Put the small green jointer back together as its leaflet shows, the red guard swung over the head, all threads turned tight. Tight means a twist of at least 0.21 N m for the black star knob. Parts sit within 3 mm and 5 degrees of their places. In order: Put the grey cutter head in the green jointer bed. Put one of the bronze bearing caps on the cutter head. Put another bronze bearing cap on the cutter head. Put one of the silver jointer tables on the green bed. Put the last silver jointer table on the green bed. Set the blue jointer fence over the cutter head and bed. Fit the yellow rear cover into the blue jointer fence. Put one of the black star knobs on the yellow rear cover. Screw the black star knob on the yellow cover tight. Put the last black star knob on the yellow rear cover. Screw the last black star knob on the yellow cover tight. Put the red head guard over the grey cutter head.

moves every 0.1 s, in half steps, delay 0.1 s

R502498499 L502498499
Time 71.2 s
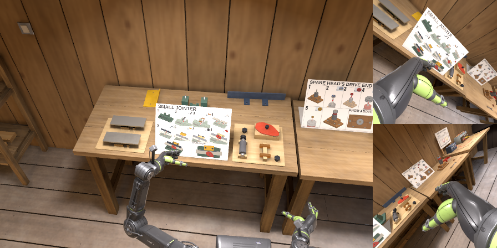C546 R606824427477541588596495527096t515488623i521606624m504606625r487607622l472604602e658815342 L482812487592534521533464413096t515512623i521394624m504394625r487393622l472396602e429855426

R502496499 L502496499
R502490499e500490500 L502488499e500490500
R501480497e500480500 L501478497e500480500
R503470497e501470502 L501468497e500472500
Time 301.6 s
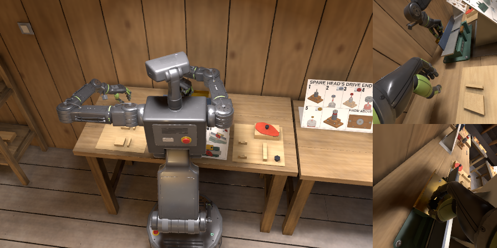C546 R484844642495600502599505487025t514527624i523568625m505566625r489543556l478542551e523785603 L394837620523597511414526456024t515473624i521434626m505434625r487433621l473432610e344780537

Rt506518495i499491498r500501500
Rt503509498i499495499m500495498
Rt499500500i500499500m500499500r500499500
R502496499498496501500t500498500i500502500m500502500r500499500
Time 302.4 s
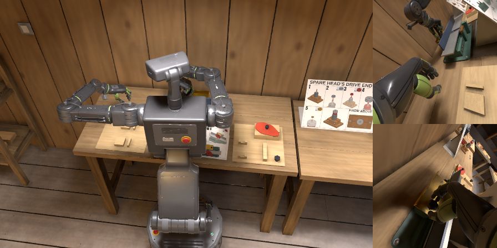C546 R484843642495600500600505498040t514520624i523576626m505574626r490541557l478541552e524784603 L394838621523597511414526456024t515473624i521434626m505434625r487433621l473432610e344780537

R503490497500426500500t501498500l501498506e537456503 Le501500504
R503490497500410500500m500499500r500500503e548446502
R503492497498400501500m500499500r500500502l500500503e563462498
R501496497498396501500r500500502l500500502e573484495
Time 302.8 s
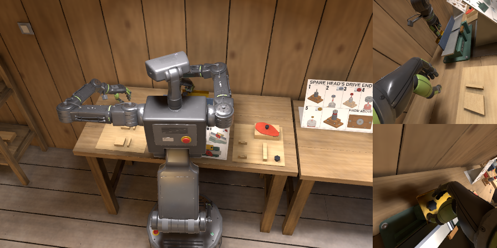C546 R483842642496600497583505556047t514516624i523578626m506578625r490540562l478539557e533776604 L394837621523597511414526456024t515473624i521434626m505434625r487433621l473432610e344780536

R502496499500394500500r500500502
R502498499500394500500r500500502
R501498497500392500500r500500502e578488480
R501498497501394502500l501500501
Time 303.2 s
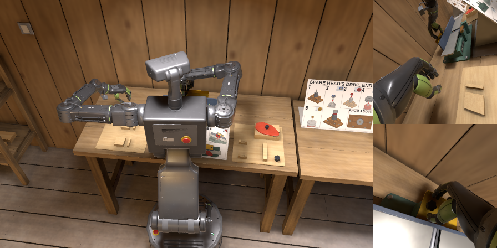C546 R484842642500600494516506599047t515516624i523578626m506578625r490540565l478539559e550773601 L394837621523597511414526456024t515473624i521434626m505434625r487433621l473432610e344780536

R501496497499400503500
R504496499499408503500e548498480
R503498501501418502500
R503498501501428502500
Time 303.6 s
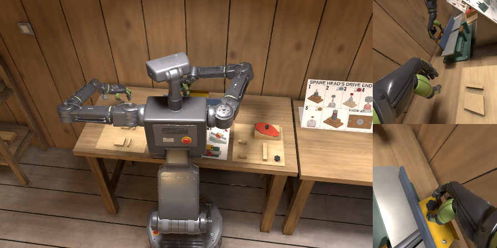C546 R484842642504600496445506583047t515516624i523578626m506578625r490540566l479539560e564772597 L394837621523597511414526456024t515473624i521434626m505434625r487433621l473432610e344781536

R502498499499432503500
R502498499499432503500
R502498499500430500500
R502498499502428499500e487568505
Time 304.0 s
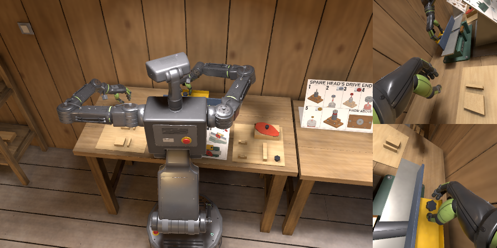C546 R484842642505600497410506544047t515516624i523578626m506578625r490540566l479539560e567776596 L394837621523597511414526456024t515473624i521434626m505434625r487433621l473432610e344781536

R499500498502418499500e465590510
R504506499500410500500e447572513
R503510497500408500500
R502502499501412502500
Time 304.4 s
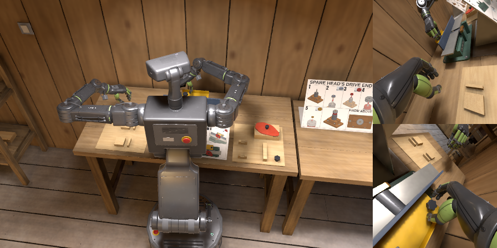C546 R484843642505600501402505483047t515516624i523578626m506578625r490540566l479539560e561791598 L394838621523597511414526456024t515473624i521434626m505434625r487433621l473432610e344780537

R501502497500428500500
R501502497502446499500
R504500499502470499500
R503498497500490500500
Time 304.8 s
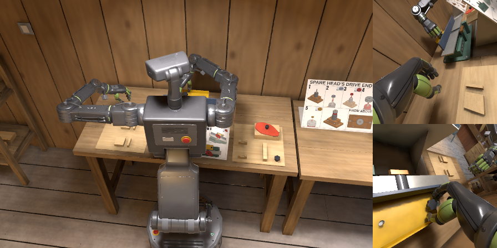C546 R484844642504600503422505438047t515516624i523578626m506578625r490540566l479539560e547793601 L394837621523597511414526456024t515473624i521434626m505434625r487433621l473432610e344780536

hold
hold
Rt500504500i500496500m500496500
Rt500505500i500495500m500495500
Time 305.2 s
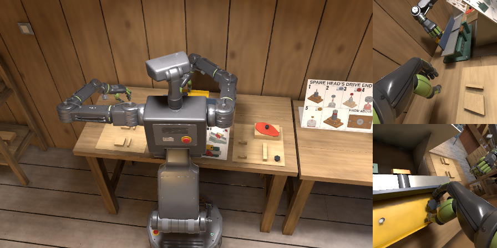C546 R484844642504600503423505437047t515516624i523578626m506578625r490540566l479539560e545792602 L394837621523597511414526456024t515473624i521434626m505434625r487433621l473432610e344780536

Ri500495500m500495500
Rt500504500i500495500m500495500
Rt500504500i500495500m500495500
Rt500504500i500495500m500495500
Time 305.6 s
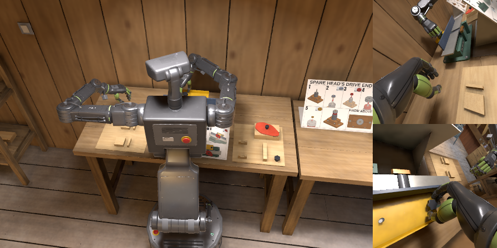C546 R484844642504600503423505437035t515521624i523571626m506571625r490540566l479539560e545792602 L394837621523597511414526456024t515473624i521434626m505434625r487433621l473432610e344780536

Rt500504500i500495500m500495500
Rt500504500i500494500m500495500
Rt500501500i500499500m500499500
R504498499t501507499i500496499m500497499r500500499l500500499
Rt501514496i499493497m500494497r500500497l500500497
Rt502519495i499490497m500491496
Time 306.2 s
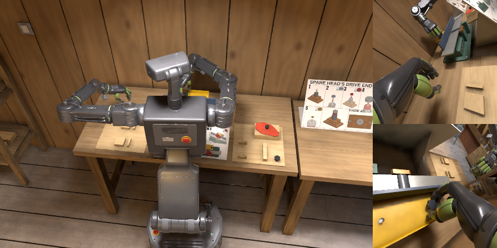C546 R484844642504600503423505437027t515525625i524568626m506567626r490540565l479539559e545792602 L394837621523597511414526456024t515473624i521434626m505434625r487433621l473432610e344780536

Rr500500497
R503498497500518500500t501518495i498489497m500490497r500500497l501501498
R503498497500540500500m500491497l501501498
R503496497502560499500t502518495r500500497l501501498e555500488
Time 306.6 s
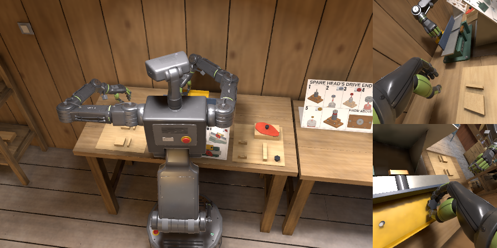C546 R484844642504600503417505445025t514526624i524567625m506566625r490540562l479540556e547793601 L394837621523597511414526456024t515473624i521434626m505434625r487433621l473432610e344780536

R502496499502578499500r500501497l500500498
R502496499500588500500
R501496497500590500500t503518495r500501497l500500498e557482481
R501496497501588502500
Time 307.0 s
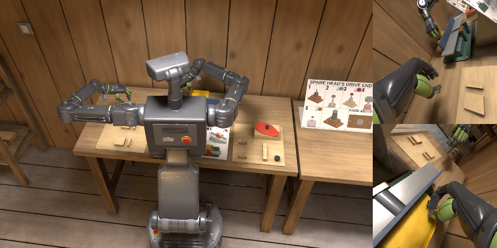C546 R484844642506600500400506501025t514526624i524567625m506566625r490541559l479540554e561793597 L394837621523597511414526456024t515473624i521434626m505434625r487433621l473432610e344780536

R501496497501582502500
R501496496500578500500r500501499l500501498
R501496496500580500500e504496499
R501496496500582500500
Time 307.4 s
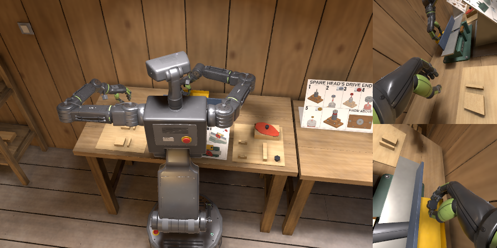C546 R484844642505600497420506559025t514526624i523567625m506566625r490542557l478541552e569788595 L394837621523597511414526456024t515473624i521434626m505434625r487433621l473432610e344780536

R501496496500584500500t505518495r499501499
R499496498500594500500
R499496498500604500500e439506524
R499496498500610500500
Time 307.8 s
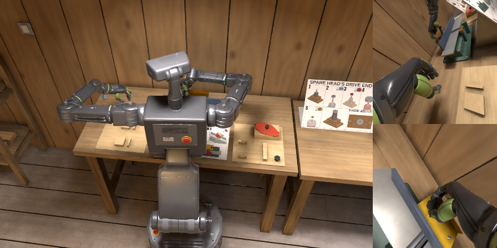C546 R484844642501600494475506597025t514526624i523566625m506566625r490543556l478542551e565789596 L394837621523597511414526456024t515473624i521434626m505434625r487433621l473432610e344780536

R499496498499610498500e414506527
R499494498499610498500
R499494496499610498500e407488519
R499496496499608498500e402460517
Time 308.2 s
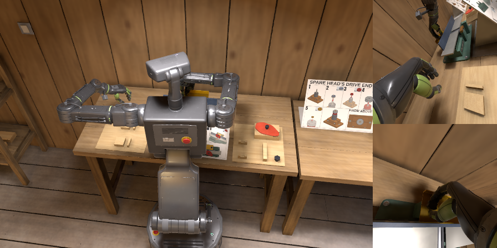C546 R484844642496600495555506583025t514526624i523566625m506566625r489543556l478542551e548791601 L394837620523597511414526456024t515473624i521434626m505434625r487433621l473432610e344780536

R499496496499606498500e404448512
R499494498499600498500e418464504
R499494498500590500500 Le500508500
R499494498500574500500t507519495i499491498
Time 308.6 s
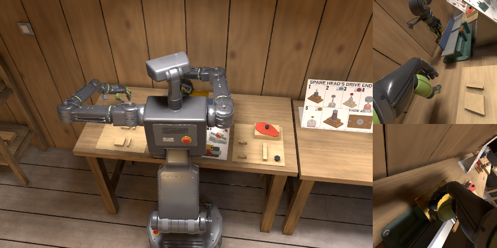C546 R484844642495600499598505521025t513526624i523566625m506566625r489543556l478542551e530783604 L394838621523597511414526456024t515473624i521434626m505434625r487433621l473432610e344780536

R500496500498556501500
R501496497498532501500
Re489494500
hold
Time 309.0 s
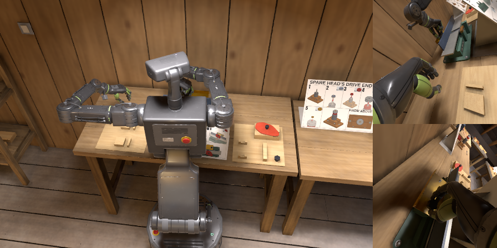C546 R484844642495600501599505487025t515526624i524567626m506566625r489543556l478542551e523786603 L394837621523597511414526456024t515473624i521434626m505434625r487433621l473432610e344780537

hold
Rt504514496i499492498m499492497
Rt501505499i500497499m500497499
R502496499500494500500t500499500i500501500m500501500
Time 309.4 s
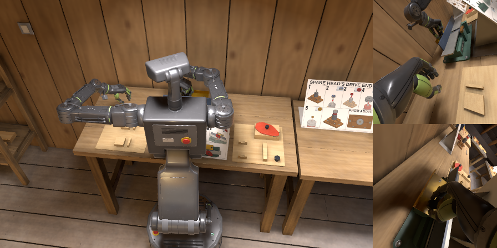C546 R484844642495600501599505487025t515526624i524567626m506566625r489543556l478542551e523785603 L394837621523597511414526456024t515473624i521434626m505434625r487433621l473432610e344781536

R502494499498486501500t500497500i500503500m501503500
R502494499498472501500t500495500i500505500m500505500
R501492497498456501500t501489500i500511500m500511500r500500503l500499504
R499490496500436500500t501492500i500508500r500499504l500499503e531468504
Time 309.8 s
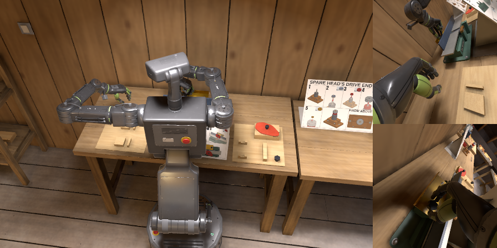C546 R484843642495600500600505503034t514522624i524571626m506571626r489543556l478542551e525784603 L394837621523597511414526456024t515473624i521434626m505434625r487433621l473432610e344781536

R501490496500418500500m500506500r500498507l501498506e539452503
R503492497500404500500t500499500m500501500r500500504l500500503e553452500
R503496497498396501500r500501504l500500503e569474496
R503496497498394501500r500500502l500500502
